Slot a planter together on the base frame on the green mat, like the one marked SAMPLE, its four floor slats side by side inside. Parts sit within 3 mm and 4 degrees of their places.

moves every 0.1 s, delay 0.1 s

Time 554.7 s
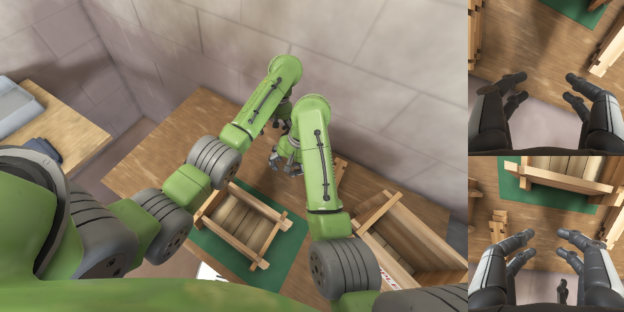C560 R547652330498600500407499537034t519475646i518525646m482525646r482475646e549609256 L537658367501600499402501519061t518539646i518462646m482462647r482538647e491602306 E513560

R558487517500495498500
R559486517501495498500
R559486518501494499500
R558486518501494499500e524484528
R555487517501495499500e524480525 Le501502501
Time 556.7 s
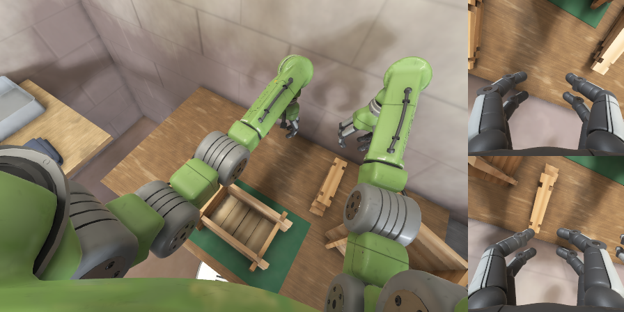C560 R593643345500600500402500522034t519475646i518525646m482525646r482475646e566601275 L539658367500600500402500519061t518539646i518462646m482462647r482538647e492603306 E513560

B493497484
B485495467
B478493450
B472491438
L501497494 B469490431
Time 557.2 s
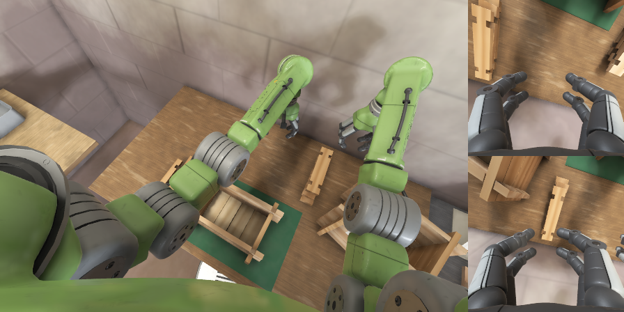C561 R593643343500600500403500522034t519475646i518525646m482525646r482475646e566600273 L539658366500600499402500519061t518539646i518462646m482462647r482538647e492604304 E513560

B468490430
B471491435
B475492445
B482494458
B489496475
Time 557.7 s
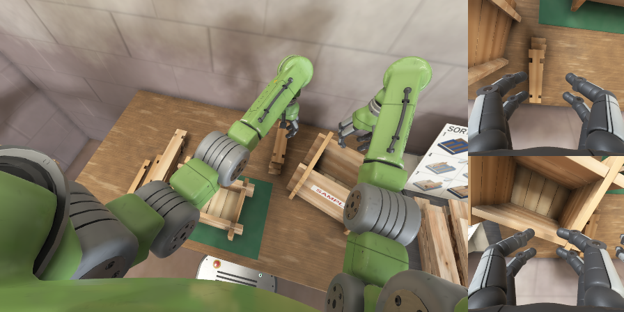C560 R593643345500600500402500522034t519475646i518525646m482525646r482475646e564601279 L538658368500600500402500519061t518539646i518462646m482462647r482538647e489604309 E513560

hold
hold
hold
hold
hold
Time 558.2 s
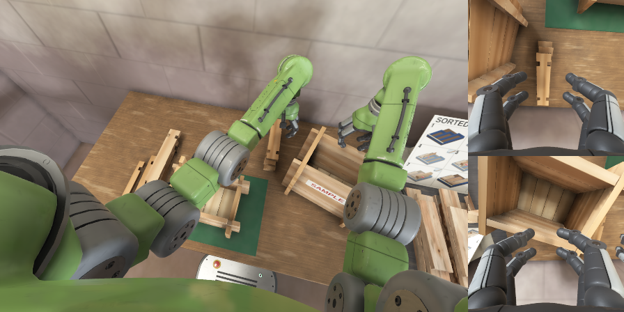C561 R593644344500600499402500522034t519475646i518525646m482525646r482475646e566601274 L539659367500600499402500519061t518539646i518462646m482462647r482538647e492603305 E513560

hold
hold
hold
L498500500
hold
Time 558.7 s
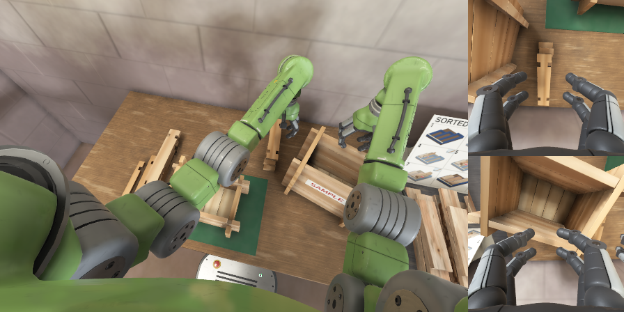C560 R593643345500600500403500522034t519475646i518525646m482525646r482475646e566601275 L538658367500600500402500519061t518539646i518462646m482462647r482538647e492604306 E513560

L499500499
L499506499
L499515498
L498530499
L498542500
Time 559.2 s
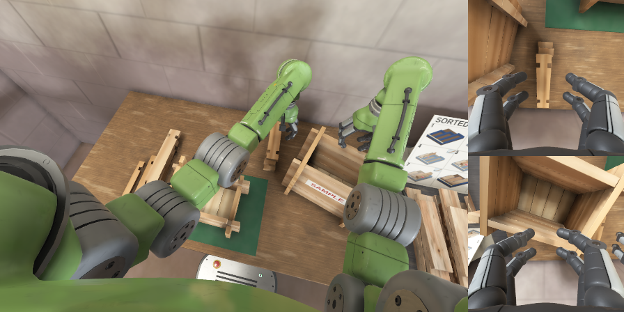C560 R593643345500600500402500522034t519475646i518525646m482525646r482475646e566601275 L539665367500600500402500519061t518539646i518462646m482462647r482538647e492606306 E513560

L498544500
L498537500
L499524499
L499513499
hold
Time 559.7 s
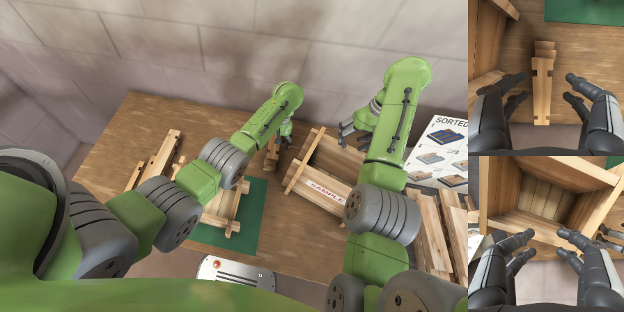C560 R593643345500600500402500522034t519475646i518525646m482525646r482475646e566601275 L538682367500600499402500519061t518539646i518462646m482462647r482538647e492610306 E513560

hold
hold
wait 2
L501503498
L503509497
L504518496
